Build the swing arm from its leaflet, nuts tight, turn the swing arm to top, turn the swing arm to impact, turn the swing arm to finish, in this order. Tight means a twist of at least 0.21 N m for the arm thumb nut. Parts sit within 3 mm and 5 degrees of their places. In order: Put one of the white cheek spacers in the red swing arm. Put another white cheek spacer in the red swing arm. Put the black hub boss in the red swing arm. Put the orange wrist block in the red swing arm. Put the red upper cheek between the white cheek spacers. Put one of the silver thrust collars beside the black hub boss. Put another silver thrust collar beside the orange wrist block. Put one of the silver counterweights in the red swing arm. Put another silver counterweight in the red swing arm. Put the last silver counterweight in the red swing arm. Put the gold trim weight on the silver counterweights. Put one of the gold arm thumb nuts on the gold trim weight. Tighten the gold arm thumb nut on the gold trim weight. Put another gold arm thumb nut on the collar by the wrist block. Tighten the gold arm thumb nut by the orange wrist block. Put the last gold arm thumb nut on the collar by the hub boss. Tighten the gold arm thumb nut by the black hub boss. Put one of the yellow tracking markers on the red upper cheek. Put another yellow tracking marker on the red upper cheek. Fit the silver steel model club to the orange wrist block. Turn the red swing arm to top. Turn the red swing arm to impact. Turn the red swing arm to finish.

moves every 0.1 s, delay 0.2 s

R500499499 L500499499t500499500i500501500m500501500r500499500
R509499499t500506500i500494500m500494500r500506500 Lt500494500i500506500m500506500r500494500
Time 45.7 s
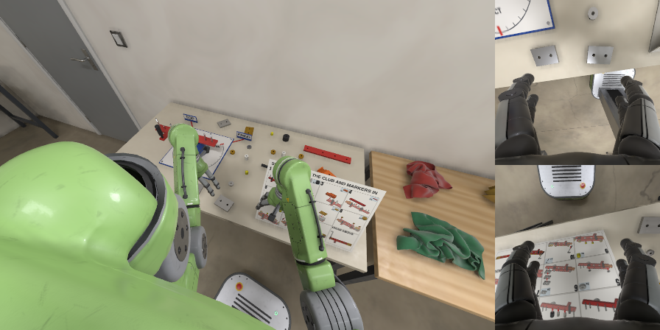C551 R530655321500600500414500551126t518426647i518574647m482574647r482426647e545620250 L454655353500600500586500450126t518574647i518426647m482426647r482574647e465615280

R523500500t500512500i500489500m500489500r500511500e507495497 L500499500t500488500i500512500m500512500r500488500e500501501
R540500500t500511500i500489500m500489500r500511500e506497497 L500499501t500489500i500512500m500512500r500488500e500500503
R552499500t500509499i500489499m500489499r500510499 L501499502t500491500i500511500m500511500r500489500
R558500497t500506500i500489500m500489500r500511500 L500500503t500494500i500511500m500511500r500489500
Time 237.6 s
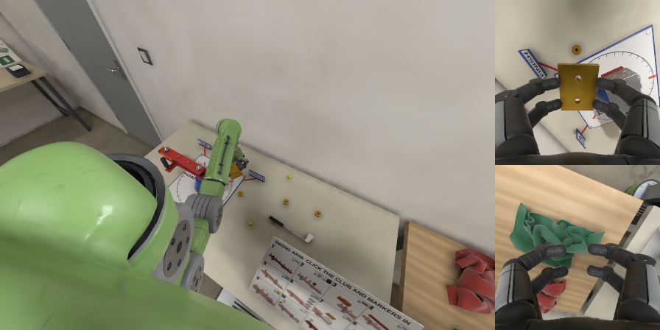C551 R666665196500600500402500521028t518478630i518522630m482522630r482478630e591609212 L479668379501600501419501441047t519532635i518469633m482469633r482532634e469616303

L455489495499476500500
L468498497499483501500
L481505497499490501500
L491505498500496501500
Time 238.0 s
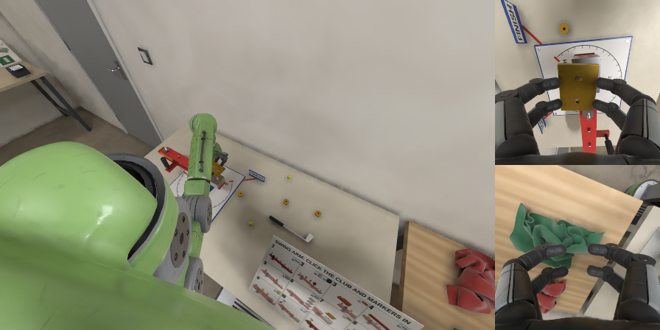C551 R666665196500600500402500521028t518478630i518522630m482522630r482478630e591609212 L462664378501600500442501419047t519532635i518469633m482469633r482532634e465613302

hold
hold
hold
hold
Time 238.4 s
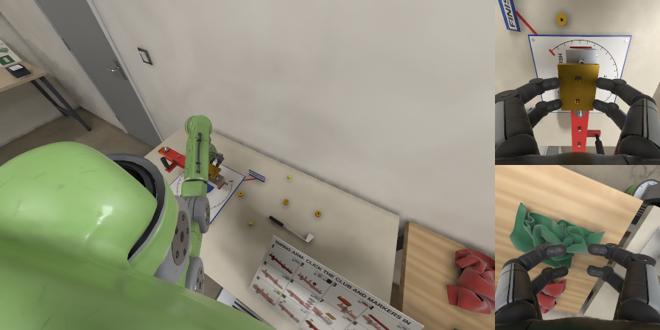C551 R666665196500600500402500521028t518478630i518522630m482522630r482478630e591609212 L459666377500600500446500416047t519532635i518469633m482469633r482532634e464614301

hold
L500499500
hold
L500499499
hold
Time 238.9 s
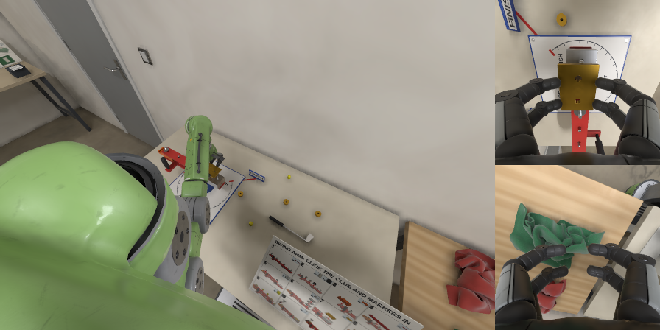C551 R666665196500600500402500521028t518478630i518522630m482522630r482478630e591609212 L459666377500600500446500416047t519532635i518469633m482469633r482532634e464614301

hold
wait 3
L500499498500499500500
L501499496
L502499495499499500500
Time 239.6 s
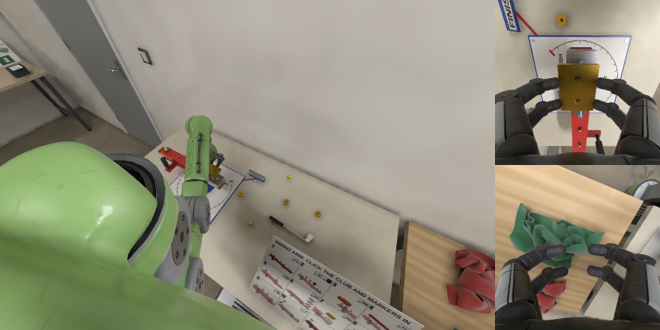C551 R666665196500600500402500521028t518478630i518522630m482522630r482478630e591609212 L459666377500600500447500415047t519532635i518469633m482469633r482532634e464614301

L502499494
L502499494499499500500
L502500495499499500500
L502501496
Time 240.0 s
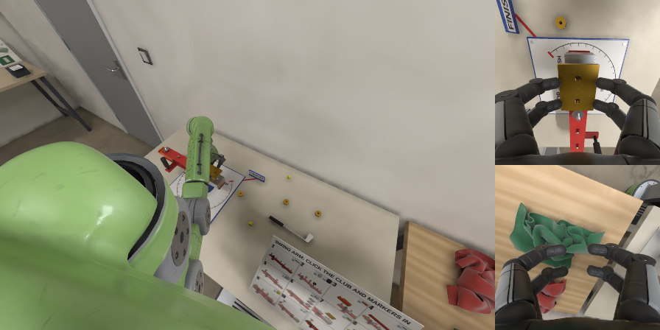C551 R666665196500600500402500521028t518478630i518522630m482522630r482478630e591609212 L460666375500600499448499415047t519532635i518469633m482469633r482532634e464613299

L501503497499500500500
L500504498
L500505499t499480491i501529487m501528488r501469482
L499505499
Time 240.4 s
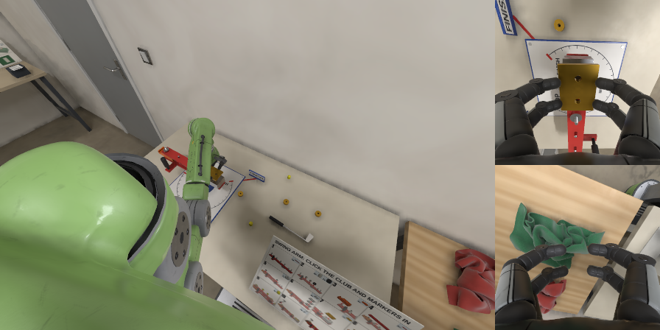C551 R666665196500600500402500521028t518478630i518522630m482522630r482478630e591609212 L461667374499600498448498415047t519532635i518469633m482469633r482532634e465614299

L499504499
L499504499
L499505499
L499505500
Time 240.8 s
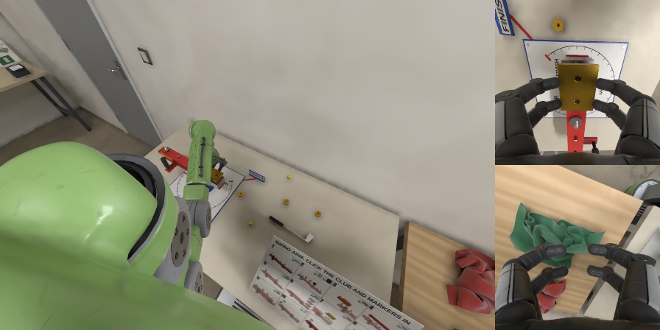C551 R666665196500600500402500521028t518478630i518522630m482522630r482478630e591609212 L461670374499600498448498415047t518532635i518469634m482469634r482531634e465615299

L499504500
Re500499500 L499504500e500506500
L499505499
L499505499
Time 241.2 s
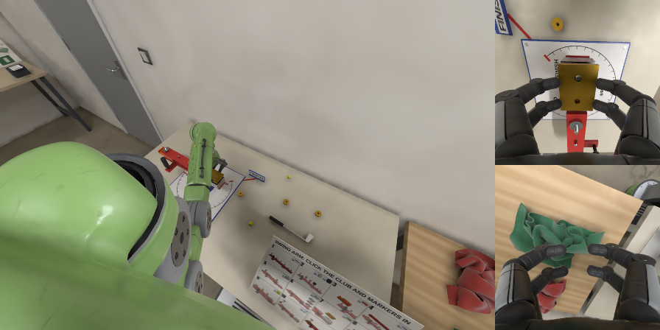C551 R666665196500600500402500521028t518478630i518522630m482522630r482478630e591609212 L461672374499600498448498415047t518532635i518469634m482469634r482531634e465616299

L499504499
L499505500t500481492i500530485m500530487
L499505499
L499503499
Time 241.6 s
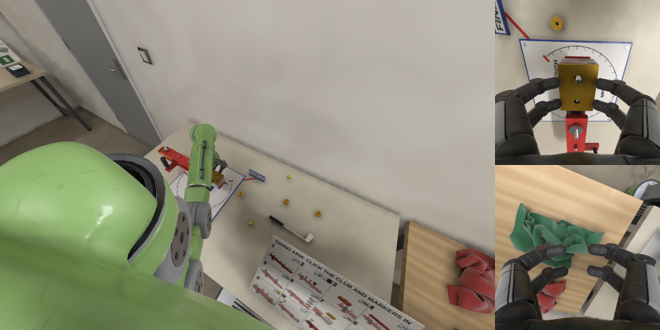C551 R666665196500600500402500521028t518478630i518522630m482522630r482478630e591608212 L461674374500600498448498415047t518531635i518469634m482469634r482531634e465617299

L499499499
hold
hold
hold
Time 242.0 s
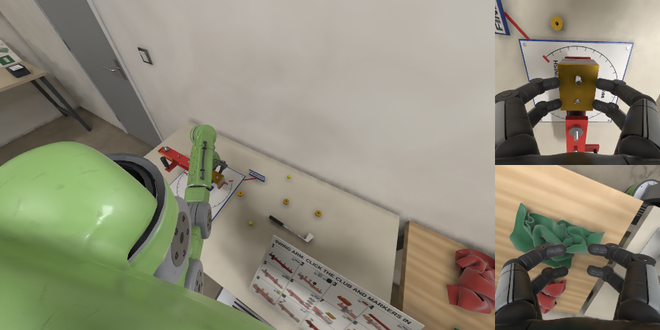C551 R666665197500600500402500521028t518478630i518522630m482522630r482478630e591609213 L461674374500600498448498415047t518532635i518469634m482469634r482531634e465617299

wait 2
Lt500487495i500521492m500520493r500479491
L499499499t500497499i500505499m500505499r500495498
L499498499t500501501i500499501m500500501r500501501
Lm500499501
L499498499
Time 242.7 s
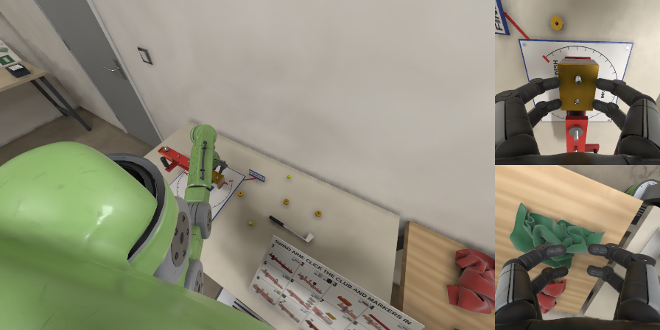C551 R666665196500600500402500521028t518478630i518522630m482522630r482478630e591609212 L461674374500600498448498415047t518532635i518469634m482469634r482531634e465617299

L499498499t500501501i500499500m500499500
L499495499t500502500i500499500m500499500r500501500
L499492500t500502499i500498500m500498500r500502500
L499489500i500498500m500498500
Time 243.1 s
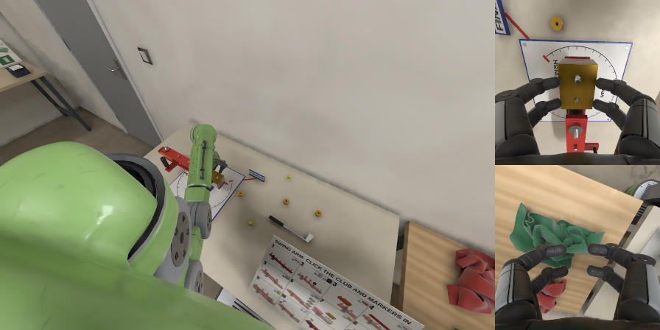C551 R666665197500600500402500521028t518478630i518522630m482522630r482478630e591609213 L461673374499600498448498415049t518533636i518468635m482468635r482532635e465617299

L499488500m500498500r500502500
L499489499i500498500
L499491499
Lr500501500
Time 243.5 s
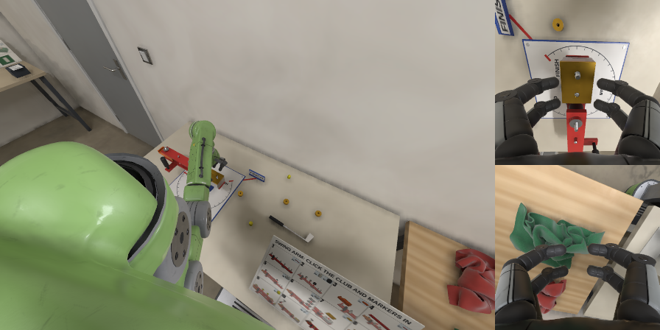C551 R666665197500600500402500521028t518478630i518522630m482522630r482478630e591609213 L461668374499600498448498415053t518535635i518466635m482466635r482534634e465615299

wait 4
L499499500
hold
hold
L499500500
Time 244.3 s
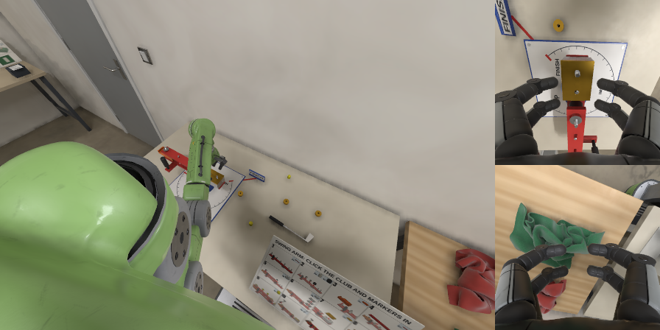C551 R666665197500600500402500521028t518478630i518522630m482522630r482478630e591609213 L461667374499600498448498415053t518535635i518465635m482466635r482535634e465614299

hold
L499500500500501500500t500498497i500503496m500502496r500497496
L503499499500508500500t500495496i500508496m500508496r500495496
L507498499500516500500t500496496i500505497m500504497r500495497
L511498498500523499500i500504499m500504499r500496499
L514499498500528499500i500504499m500504499r500495499
L515500498500531499500t500499500r500495500
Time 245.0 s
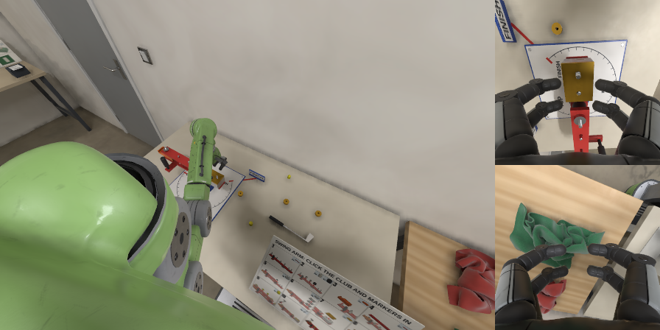C551 R666665196500600500402500521028t518478630i518522630m482522630r482478630e591609213 L464667374499600498436498423043t518530631i518471631m482471631r482530631e465615299

L515499498500532499500t500498500m500503500r500497500
L515499498500531499500t500498500m500501500r500499500
L516500498500531499500t500494499i500506498m500506498r500495498
L516501499500531499500t500498500i500501500m500501500r500499500
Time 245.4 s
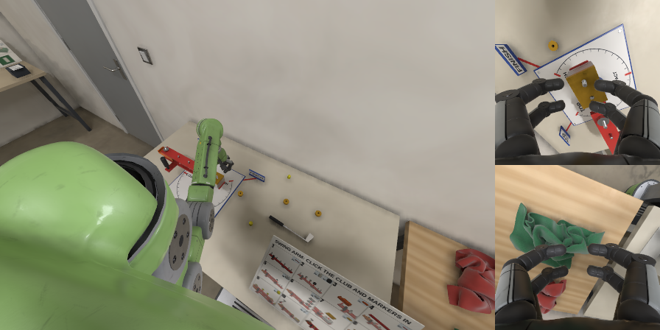C551 R666665197500600500402500521028t518478630i518522630m482522630r482478630e591609213 L470667373499600498409499458039t518529631i518474630m482475631r482525630e467616299

L515501499501531499500t500498499i500503499m500504499r500496499
L515502498500531499500t500500501i500498501m500498501r500502501
L515502497500531499500i500498501m500498501
L516504498500531499500
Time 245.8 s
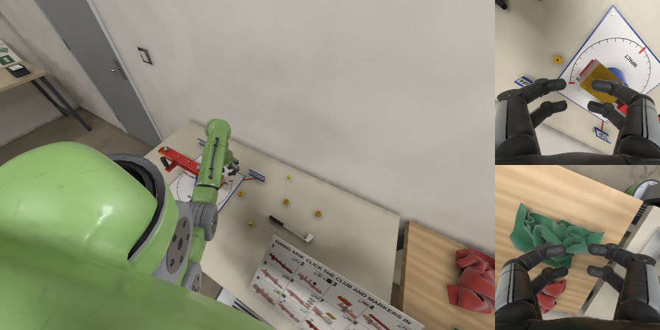C551 R666665196500600500402500521028t518478630i518522630m482522630r482478630e591609213 L477667373500600499400500501032t518526630i518477630m482478630r482523630e469618298

L515506498500531499500
L515509498500531499500m500499500
L515513498501531500500
L515519499501531500500
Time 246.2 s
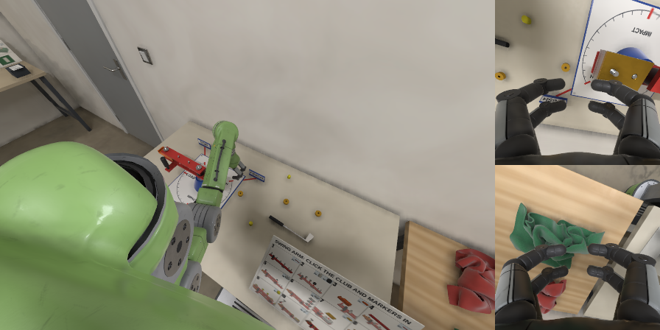C551 R666665197500600500402500521028t518478630i518522630m482522630r482478630e591609213 L483669373500600499408500539034t518525631i518475631m482476631r482525630e470620299

L515525499500531499500
L515533498500531499500
L515539498501531499500
L513541498501527499500
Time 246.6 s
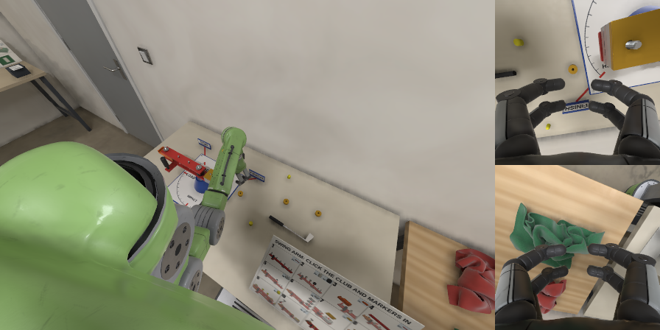C551 R666665197500600500402500521028t518478630i518522630m482522630r482478630e591609213 L490676372500600499434501575034t518525631i518475631m482475631r482525630e472624299

L510539498501521499500
L505533498502513500500
Re500499500 L501525499e500511498
L499514500
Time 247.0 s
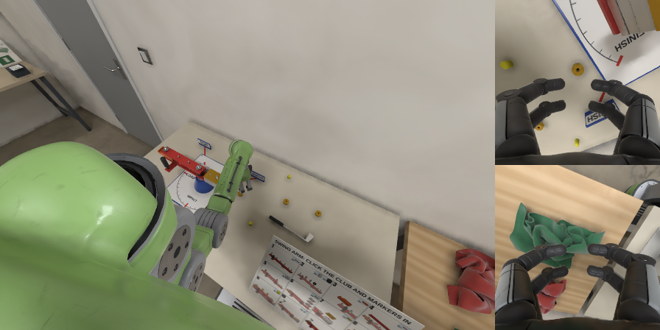C551 R666665196500600500402500521028t518478630i518522630m482522630r482478630e591609212 L496693372500600499467501594034t518525631i518475631m482475631r482525630e474630298

hold
hold
hold
L500511500500499499500e501495503
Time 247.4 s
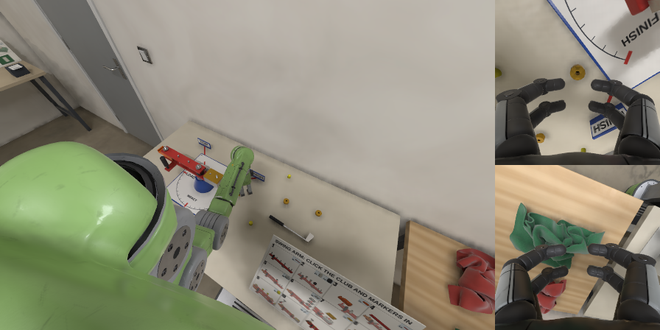C551 R666664196500600500402500521028t518478630i518522630m482522630r482478630e591607212 L496699372500600500472500596034t518525631i518475631m482475631r482525630e474632298

L501522501500498499500e501497505
Re500498500 L500528501e502501505
L499527501
L499520500
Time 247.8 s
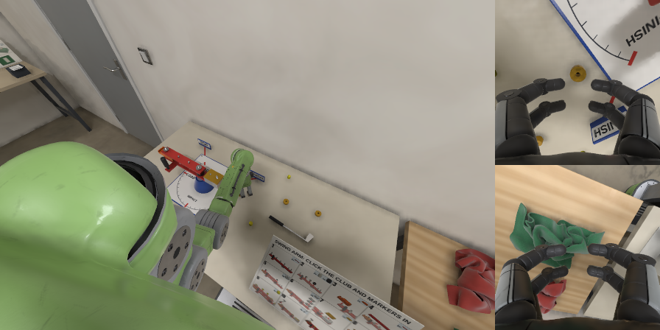C551 R666665197500600500402500521028t518478630i518522630m482522630r482478630e591608213 L497706372500600500470500595034t518525631i518475631m482475631r482525630e474633299

L499514499
L499508499
L499503499500500500500
hold
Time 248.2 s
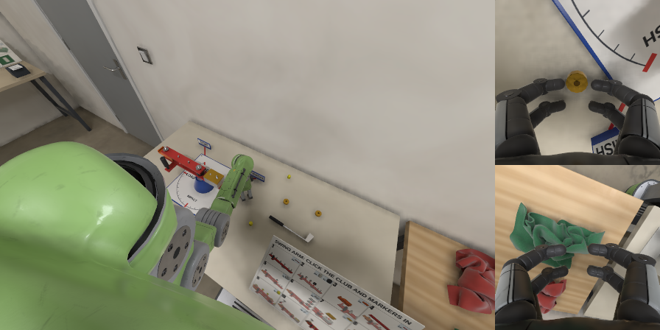C551 R666665196500600500402500521028t518478630i518522630m482522630r482478630e591607212 L497713372500600500470500595034t518525631i518475631m482475631r482525630e474633300

hold
Lt500496499i500503500m500503500r500497500
Lt500494499i500505500m500505500r500495500
Lt500495500i500505500m500505500
Li500505500m500505500r500495500
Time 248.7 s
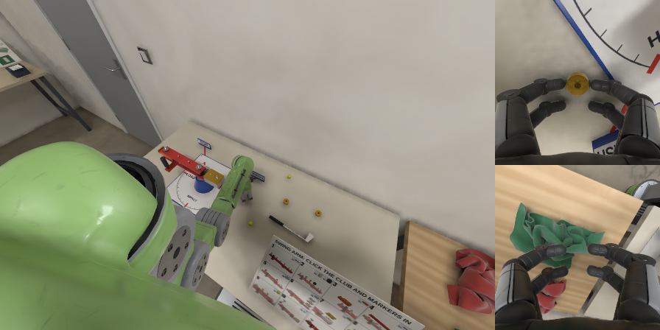C551 R666665196500600500402500521028t518478630i518522630m482522630r482478630e591607212 L497714372500600500470500595029t518522630i518477631m482477631r482523630e474633300

Lt500503500i500500499m500505500r500495500
Lm500505500r500495500
Li500499500m500505500r500495500
Lm500505500r500495500
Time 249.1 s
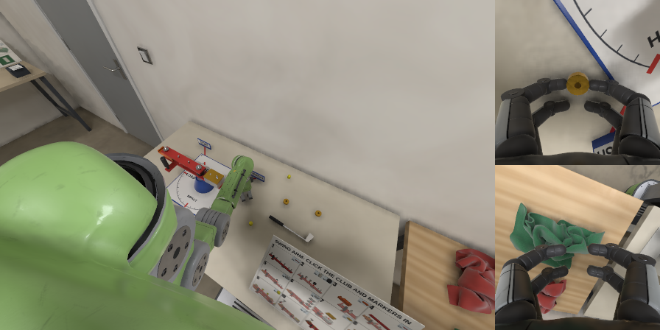C551 R666665196500600500402500521028t518478630i518522630m482522630r482478630e591607213 L497713372500600500470500595027t518522631i518479631m482482631r482518630e474633300

Lm500505500r500495500
Lm500505500r500495500
Lm500505500r500495500
Lm500505500r500495500
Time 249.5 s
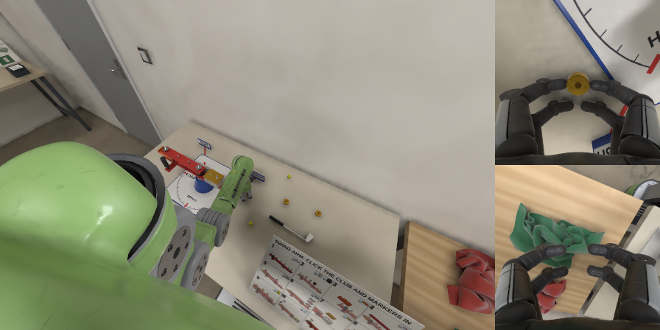C551 R666665196500600500402500521028t518478630i518522630m482522630r482478630e591607212 L497713372500600500470500595029t518524630i518478631m482489631r482511630e474633300

Lm500505500r500495500
Lt500495499i500504498m500503498r500498498
Lt500490497i500510496m500507495r500493495
Lt500492500i500505500m500503500r500497500
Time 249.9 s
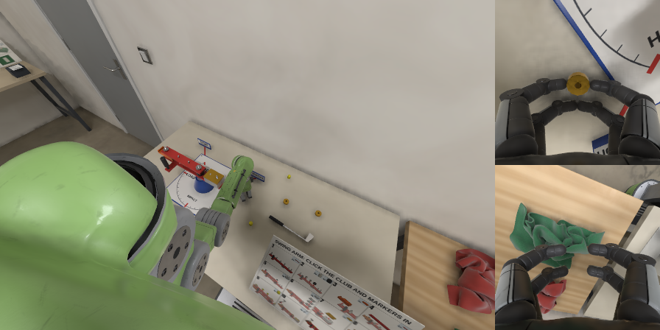C551 R666665196500600500402500521028t518478630i518522630m482522630r482478630e591607213 L497713372500600500470500595029t518523630i518478631m482493631r482507631e474633300

Lt500496500i500503499m500503499r500497499
Lt500494497i500509495m500509495r500492495
Lt500490494i500516491m500514490r500487490
hold
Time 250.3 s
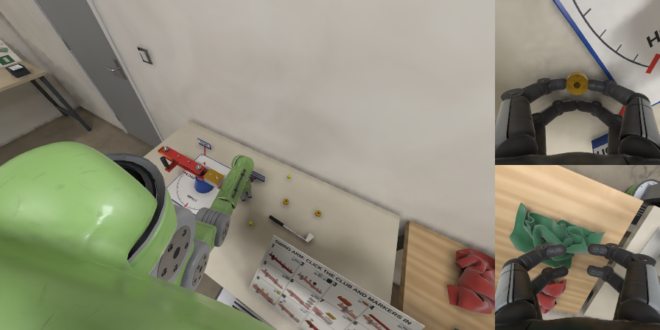C551 R666665196500600500402500521028t518478630i518522630m482522630r482478630e591607213 L497713372500600500470500595023t518519631i518479631m482494630r482506630e475633300

Lt501489495i500516493m500514491r500486492
L499497500
L499486500
L498474500
